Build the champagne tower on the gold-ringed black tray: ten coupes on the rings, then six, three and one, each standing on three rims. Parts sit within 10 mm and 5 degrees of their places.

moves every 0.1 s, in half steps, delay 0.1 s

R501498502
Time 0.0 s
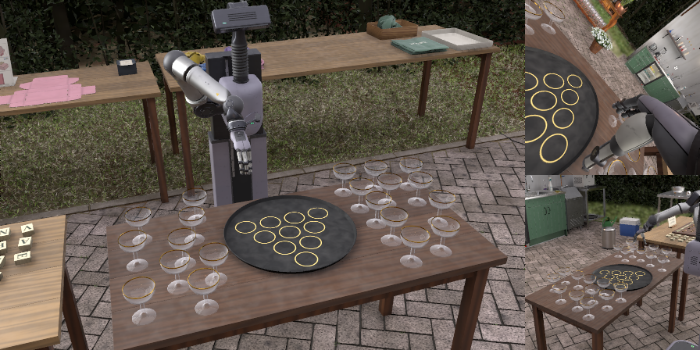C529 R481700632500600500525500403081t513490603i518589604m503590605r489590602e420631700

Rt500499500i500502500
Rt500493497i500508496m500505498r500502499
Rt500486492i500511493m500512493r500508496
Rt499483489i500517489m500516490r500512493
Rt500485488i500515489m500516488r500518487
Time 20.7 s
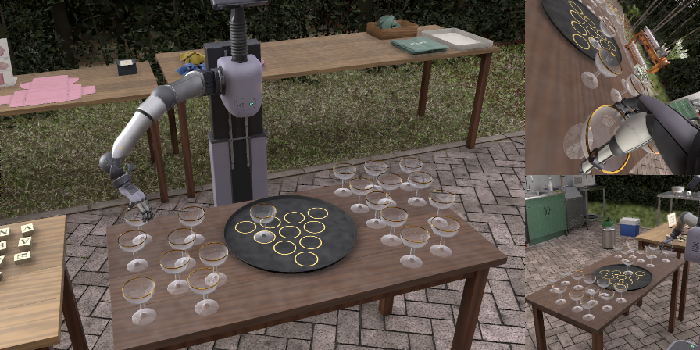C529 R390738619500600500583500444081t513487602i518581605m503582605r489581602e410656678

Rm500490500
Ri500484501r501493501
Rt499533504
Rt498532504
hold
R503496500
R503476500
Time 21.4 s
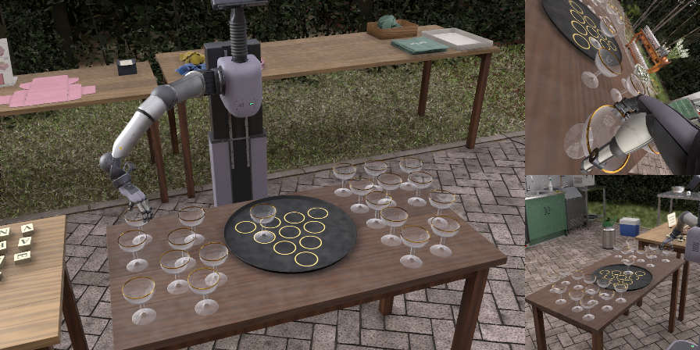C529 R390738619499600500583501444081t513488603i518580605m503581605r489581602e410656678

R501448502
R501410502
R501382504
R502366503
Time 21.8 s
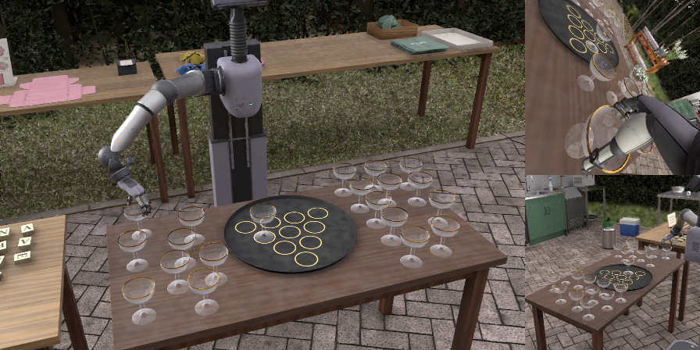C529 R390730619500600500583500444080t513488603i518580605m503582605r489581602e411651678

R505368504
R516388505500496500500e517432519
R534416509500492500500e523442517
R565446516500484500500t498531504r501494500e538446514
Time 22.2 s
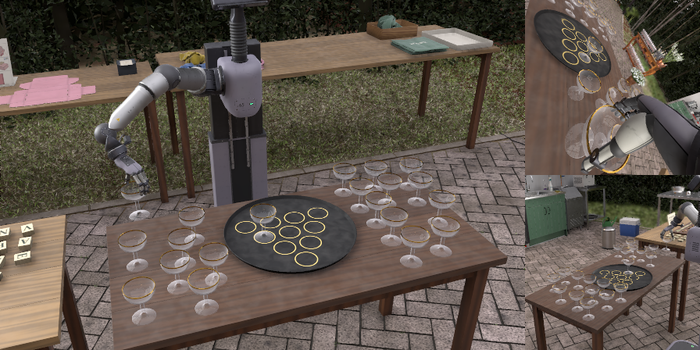C529 R392709619500600499584500446080t513488603i518580605m503582605r489581602e415635682

R594468521500478500500e553450510
R619484524500472500500e564452509
R632492527500468500500e570458509
R638496528500464500500e573464510
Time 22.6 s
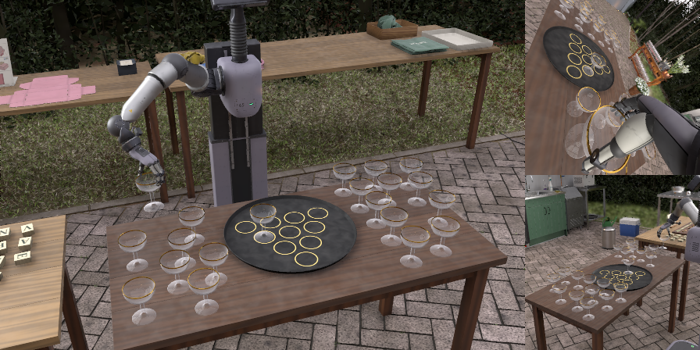C529 R406705622500600499590500456080t512488603i518580605m503582605r489581602e421629683

R639498530500462500500t499530504r501493501e571470511
R640498528500460500500e571476511
R639498530500460500500e570480512
R639496530502460499500e570484512
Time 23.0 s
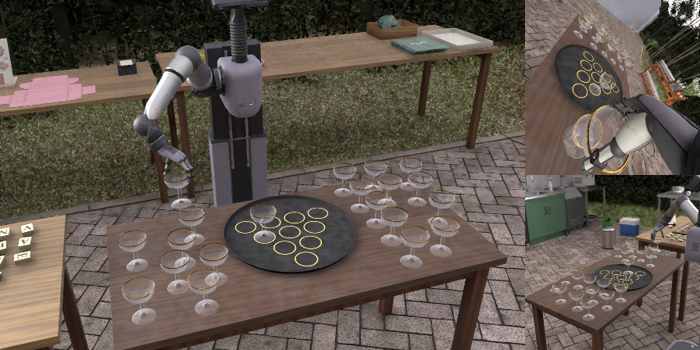C529 R432705627500600499598500479080t512488603i518580605m504582605r489581602e436623685

R639498530502460499500e570490512
R640496528500460500500t500529504i499484501r501494500e568494513
R639498530500460500500e568498513
R636500529500460500500e565502513
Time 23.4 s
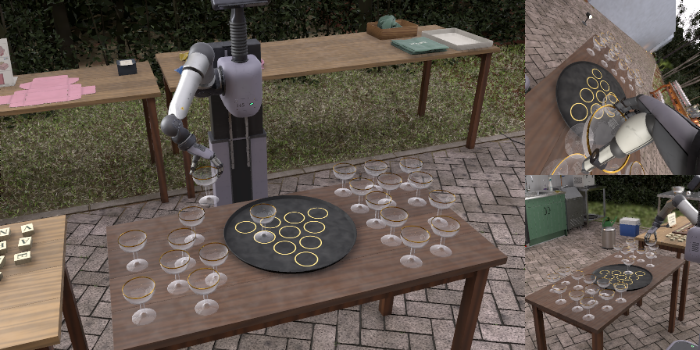C529 R454705631500600500600500501080t512488603i518580605m503582605r489581602e448621687

R628506528500462500500e559510508
R605524522500468500500
R579546518500476500500
R555578513500484500500
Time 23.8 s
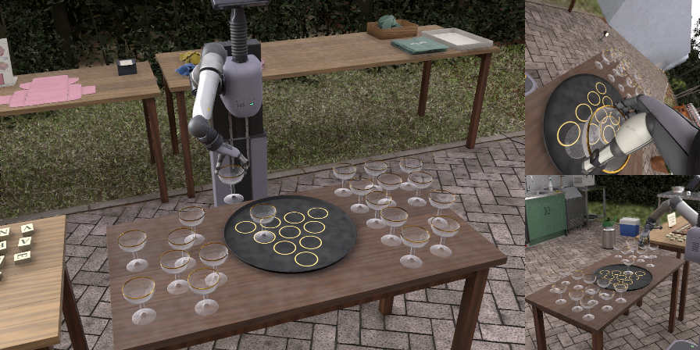C529 R472709635499600500598500520080t512488603i518580605m503582605r489581602e457624688

R540602510499488498500
R529608508
R518598507t500528505r501493501
R511564504500498500500
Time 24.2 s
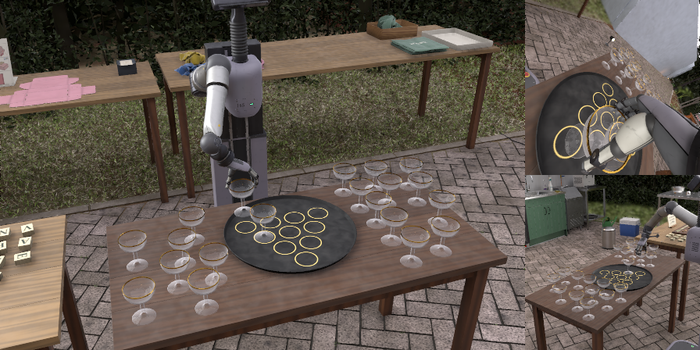C529 R478725636500600500597500525081t512487602i518580605m503582605r489581602e459634683

R504532505
hold
hold
R501498502t500528505r501495500
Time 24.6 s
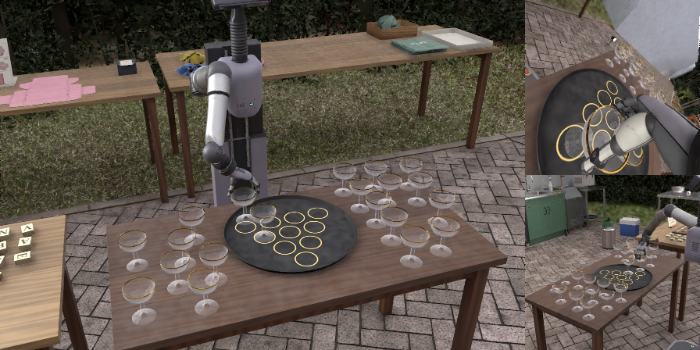C529 R478730636500600500597500526081t512487602i518580605m503581606r489581602e459636681

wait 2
R502512506496500505500
R502526509496500508500
R502534509496500508500
R501532504
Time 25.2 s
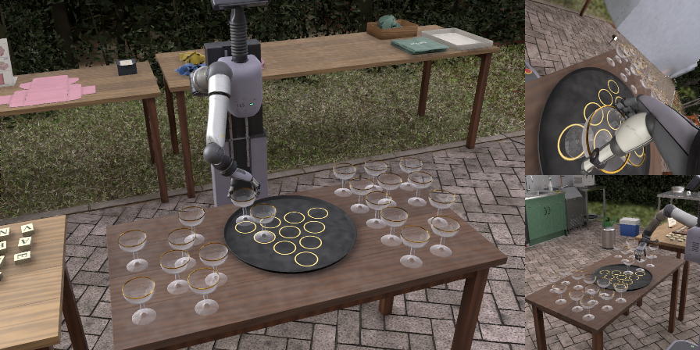C529 R478732636497600499597503526081t512487602i518580605m503581606r489581602e461638681

R500524503
R501518502
R501512502t500526505r501494501
hold
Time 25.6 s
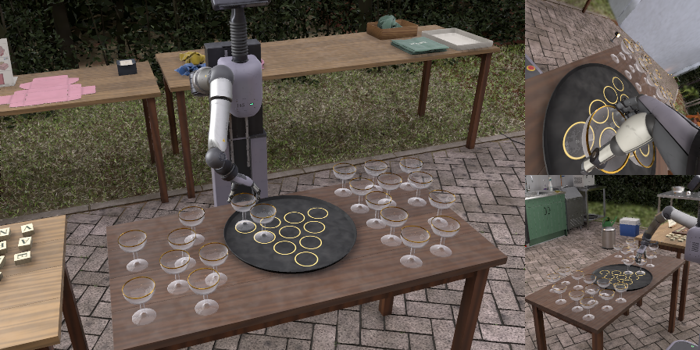C529 R478737636496600498597504526081t512487602i518580605m503581606r489581602e461640680

hold
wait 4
R501500504
hold
hold
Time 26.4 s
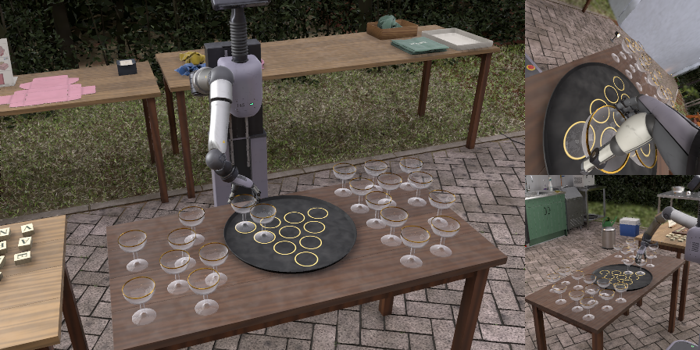C529 R478737636496600498597504526081t513487602i518580605m503581606r489580603e461641680

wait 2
Rt499513503i500492501m500495500r501497500
Rt501500500i500499500m500499500r500500501
Rt500499499i500502500m500502500r500502500
R498500501t500498499i500503500m500503500r500503500
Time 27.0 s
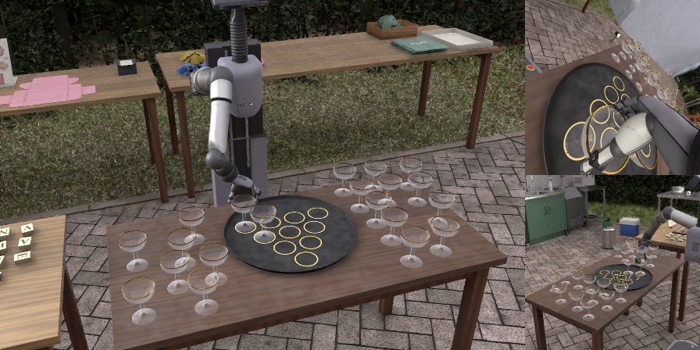C529 R478738637496600498597504526081t513485602i518580605m503581606r489581603e461641680

Rt499496498m500504500r500504500
Rt500494496i500509498m500512497r500512497
Rt501490493i500519491m500515494r500512496
R501498502t498495496i500517492m500514494r500514494
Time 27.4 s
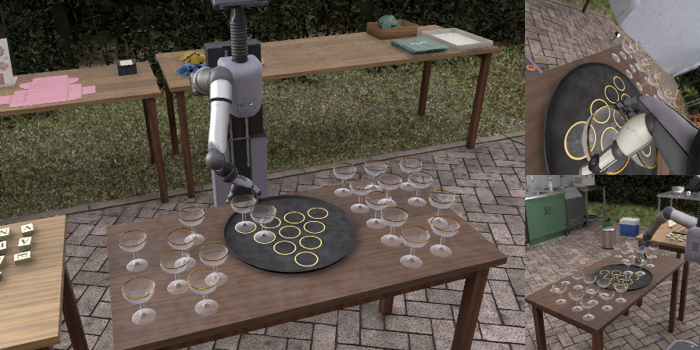C529 R478738637496600498597504526081t513479598i518591603m503592603r489591601e461641680

Rt500500499i500509495r500509495
Rt500502501
R500480500500502500500
R495450496500504497500t500501501e490466510
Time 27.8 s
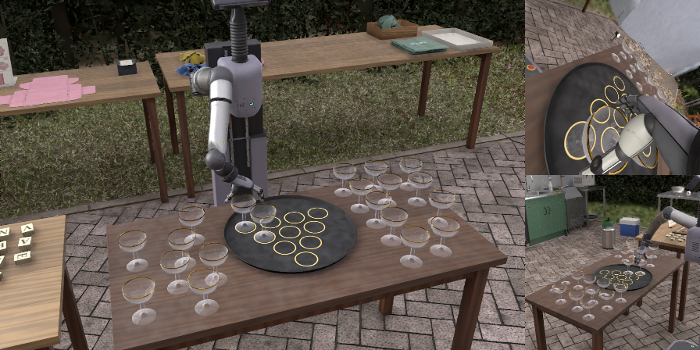C529 R478737637496600498597504526081t513478597i518600598m503600599r489600596e461640680

R484420489500512497500e483446518
R471398482500520497500
R461388475500530497500
R454384467500534497500
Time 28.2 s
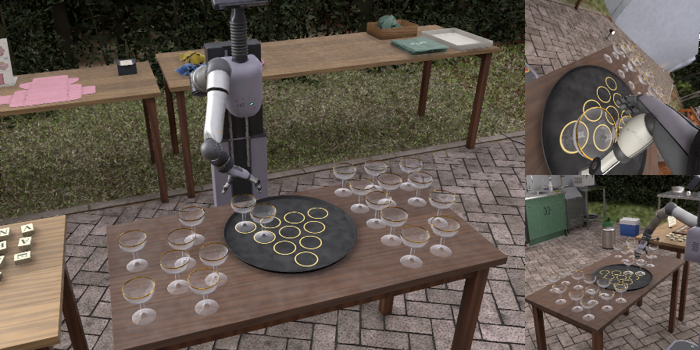C529 R474723634497600499599503516081t513479598i518600598m503600599r489600596e458631684

R454390467502536496500
R456400468502534496500
R465422477500526497500
R480452487
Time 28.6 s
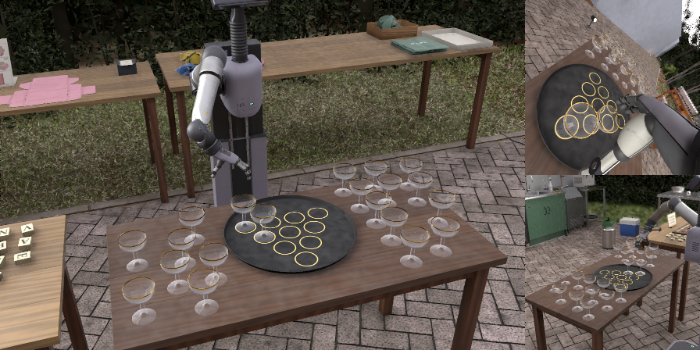C529 R467707629500600500600500498081t513479598i518600598m503600599r489600596e455623687

hold
R500492500500502500500
hold
hold
R501500502
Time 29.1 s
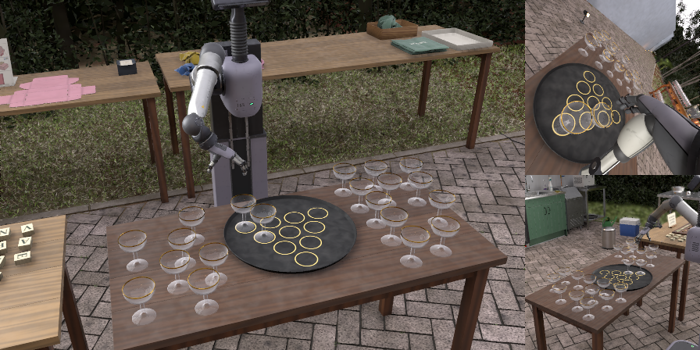C529 R466704628500600500600500495081t513479598i518600598m503600599r489600596e454622688

B501502505
B503507514
B504512525
B506517535
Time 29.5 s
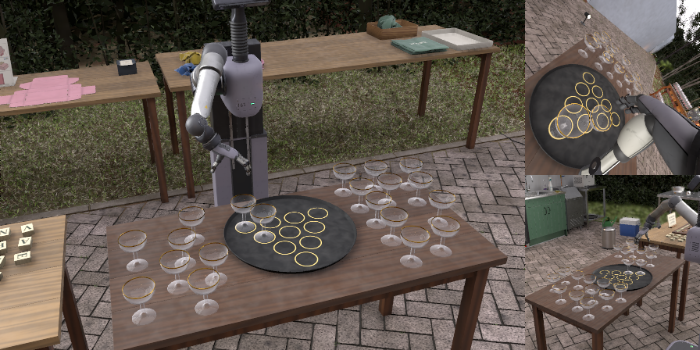C529 R473704627500600500600500498081t513479598i518600598m503600599r489600596e460622687

B507522545
B509526553
B509529561
B510532567
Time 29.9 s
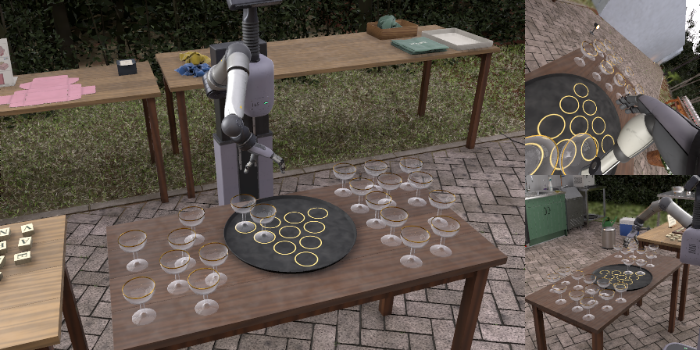C529 R507704629500600500599500514081t513479598i518600598m503600599r489600596e484622686

B511535573
B512538577
B512539580
B512539581
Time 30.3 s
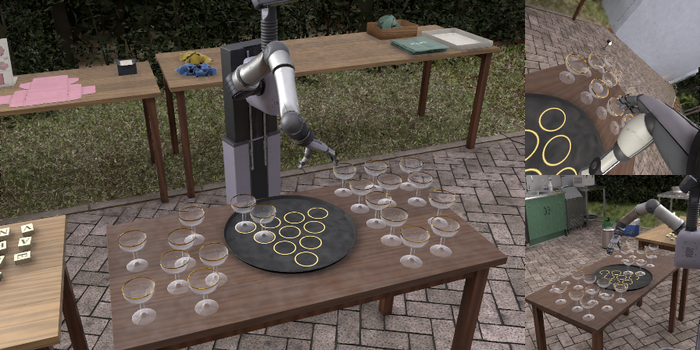C529 R554704640500600500593500536081t513479598i518600598m503600599r489600596e519622691

B512539581
B511539579
B511538577
B511535573
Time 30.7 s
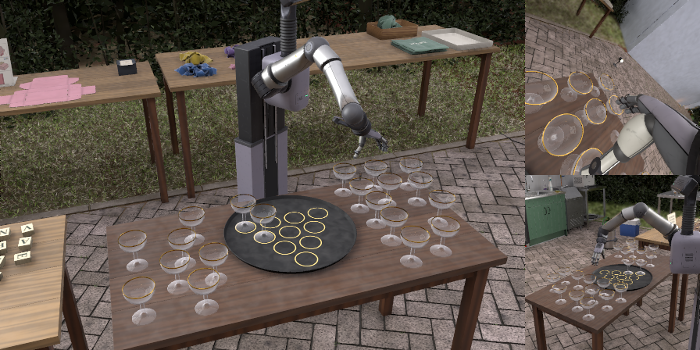C529 R600704664500600500582500557081t513479598i518600598m503600599r489600596e553622704

B510532567
B509529561
B508526553
B508521545
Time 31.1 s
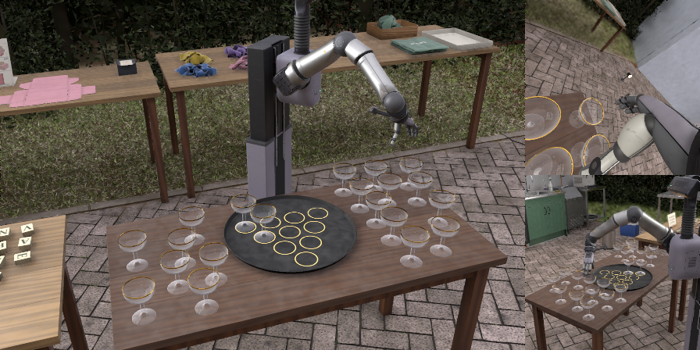C529 R630704689500600500570500571081t513479598i518600598m503600599r489600596e577622720

B506517535
B504512526
B502507515
hold
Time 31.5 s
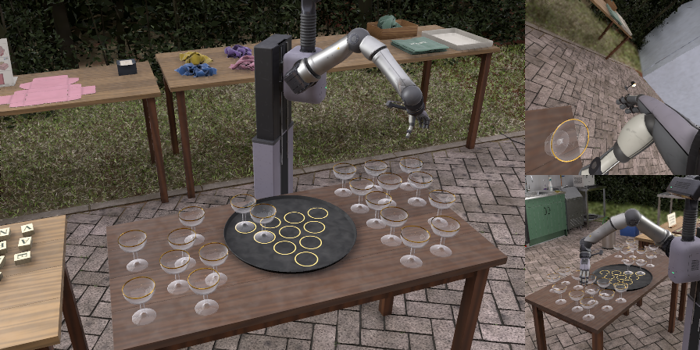C529 R642704702500600500564501577081t513479598i518600598m503600599r489600596e587622729

hold
hold
hold
hold
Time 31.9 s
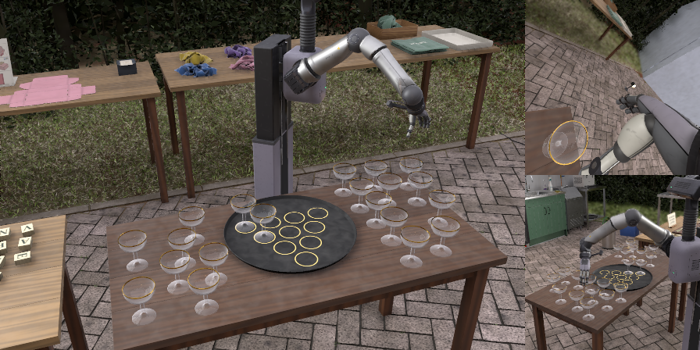C529 R642704702500600500564500577081t513479598i518600598m503600599r489600596e587622729

hold
hold
R497526502500508500500
R495556504500516500500
R494588505500526500500
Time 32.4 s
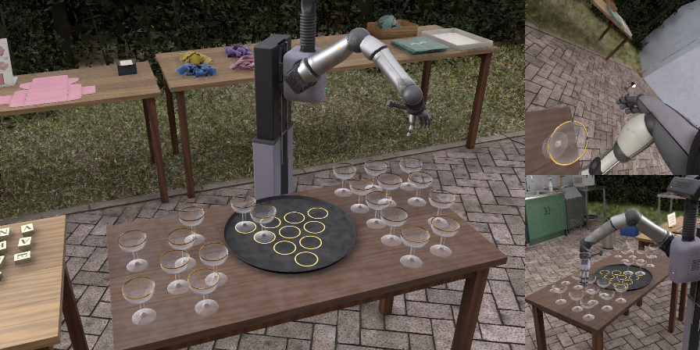C529 R642706702500600500566500576081t513479598i518600598m503600599r489600596e587623728

R492602503500530500500
R492602503500530500500
R492588503500526500500
R492558503
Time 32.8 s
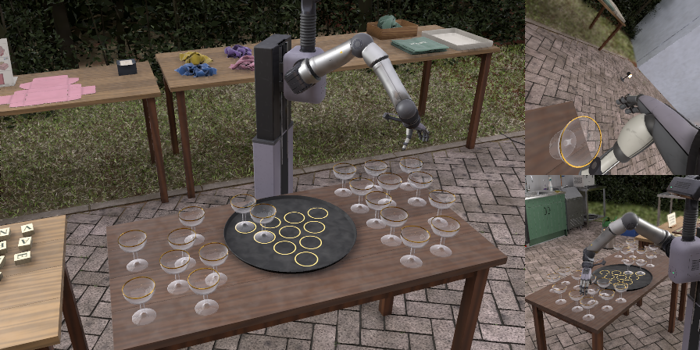C529 R641722702500600500577500564081t513479598i518600598m503600599r489600596e590629726

R495530504
hold
hold
hold
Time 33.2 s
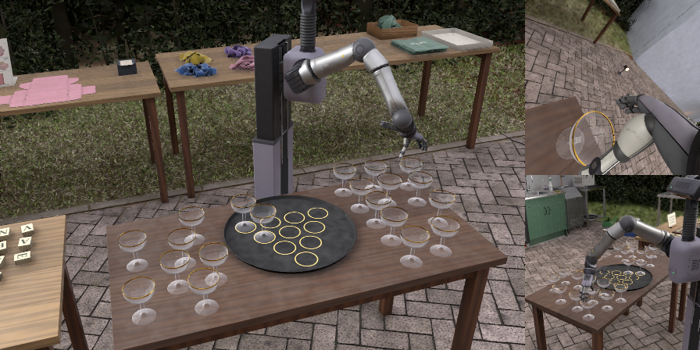C529 R640728702500600500580500560081t513479598i518600598m503600599r489600596e591631725

hold
R501510502
R501524502499502498500
R500540503
R500548503
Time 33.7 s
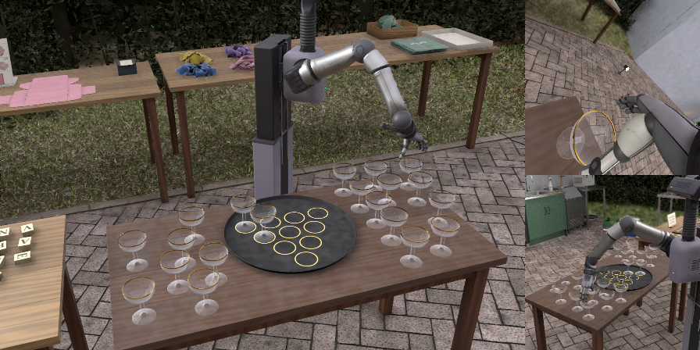C529 R641730702500600500580500560081t513479598i518600598m503600599r489600596e592633724

R498546501
R498538501
R498524501
hold
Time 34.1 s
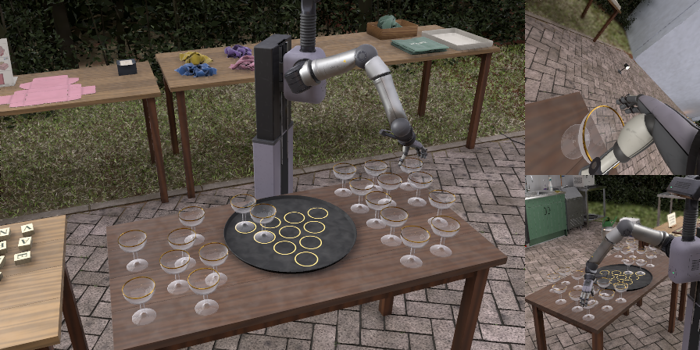C529 R640738702500600500580500559081t513479598i518600598m503600599r489600596e593637722

hold
hold
hold
Rt500507504i500490506m500491505r500492505
Rt500512506i500487507m500487506r500489506
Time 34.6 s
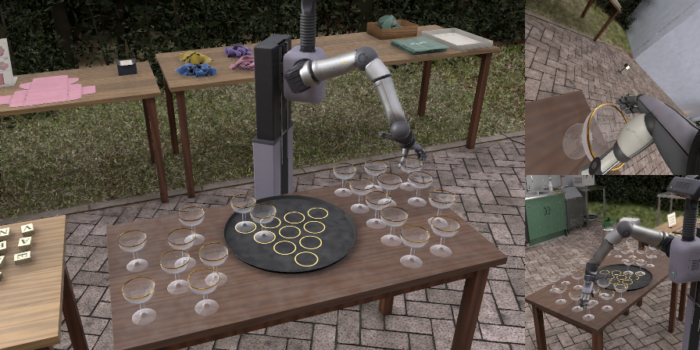C529 R640739702500600500580500559081t512480598i518599599m503599600r489599597e593638722

Ri500485506m500487505r500488505
Ri500485503m500488502r500488503
Rt500501500i500495501m500489500r500489501
Ri500504499m500487500r500487500
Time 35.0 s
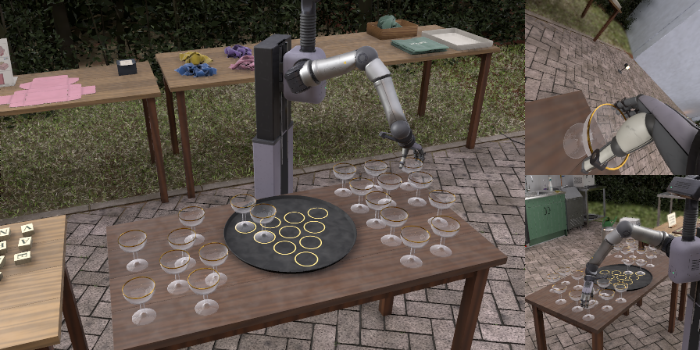C529 R640739702500600500580500559081t512487602i518584605m503584605r489584602e593638722

Rt500507502i500496501m500500501r500494500
Rt500521505i499488502m500500501r501499500
Rt499533505i499480502m500497500r501498500
Rt499534504m500493500
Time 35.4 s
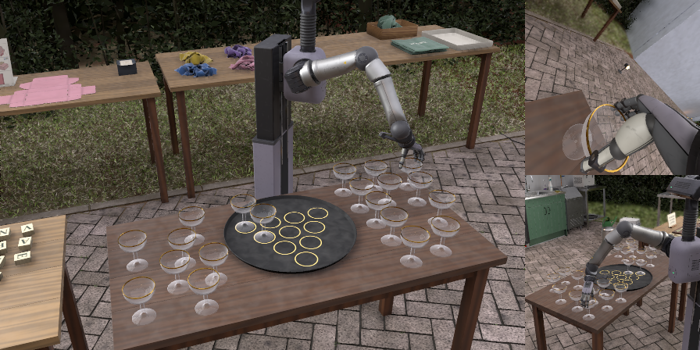C529 R640739702500600500580500559081t513488603i518582606m503583606r489582602e593638722

Ri499484501m501491500r501495501
Rt499531503r501494501
R500498503500500500500
Rr501495501
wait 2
R500474503e492482499
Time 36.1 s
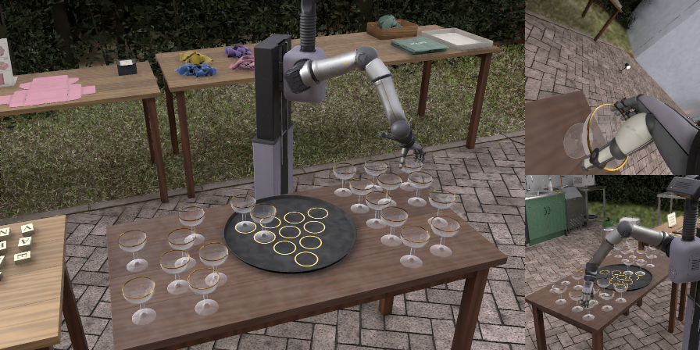C529 R640738703500600500580500559080t513490603i518581605m503583605r489583602e593638722

R498446501
R500406500
R498380501
R497366502
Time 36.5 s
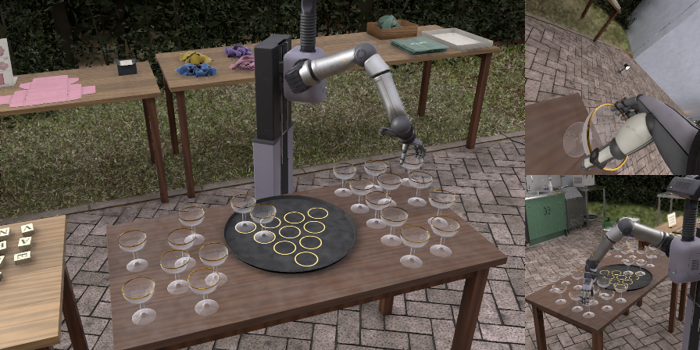C529 R641729702500600500580500559080t513490603i518581605m503583605r489583602e590630725

R494366502t498530503
R481390495500502500500
R463416488500504500500
R434450473501508502500
